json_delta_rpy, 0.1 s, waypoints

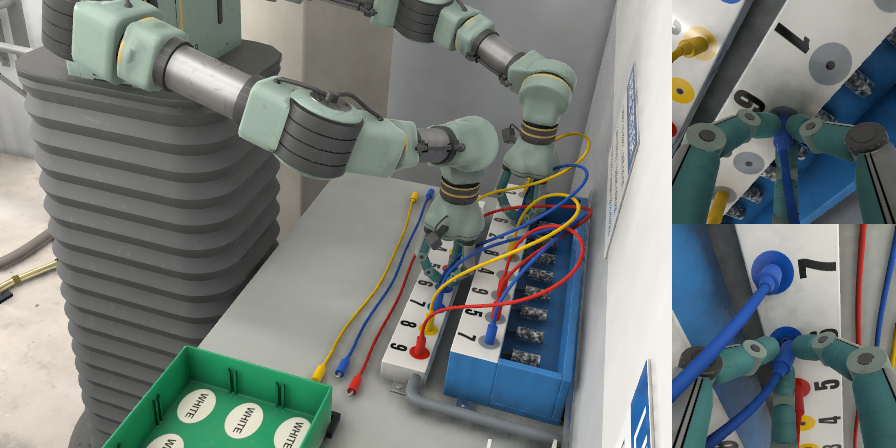R 554 -31 63, 0 0 -100, -77 64 0, 13, tips 0 -13 146, 13 8 146, -13 7 145. L 647 146 105, 0 0 -100, 42 91 0, 7, tips 0 11 144, 10 -6 145, -12 -4 145. Base. Camera 675 -996 730, -27 81 -52, 94 34 4

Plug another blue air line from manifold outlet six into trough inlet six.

{"right": {"position": {"x": 0.0, "y": 0.4, "z": 9.1}, "rotation": {"roll": 0.0, "pitch": -0.3, "yaw": 0.0}, "grip": 0.07, "thumb": {"thumb_x": 0.0, "thumb_y": 1.4, "thumb_z": -0.5}, "index": {"index_x": -1.7, "index_y": -1.6, "index_z": -0.7}, "middle": {"middle_x": 0.7, "middle_y": -1.1, "middle_z": 0.3}}, "left": {"position": {"x": -1.1, "y": 0.3, "z": -1.1}, "rotation": {"roll": -0.1, "pitch": -0.1, "yaw": 0.0}, "grip": 0.09, "thumb": {"thumb_x": 0.0, "thumb_y": -18.9, "thumb_z": -11.5}, "index": {"index_x": -24.8, "index_y": 14.2, "index_z": -18.7}, "middle": {"middle_x": 26.0, "middle_y": 12.9, "middle_z": -18.5}}, "base": {"forward": 0.2, "left": -0.2, "turn_left": 0.1}}
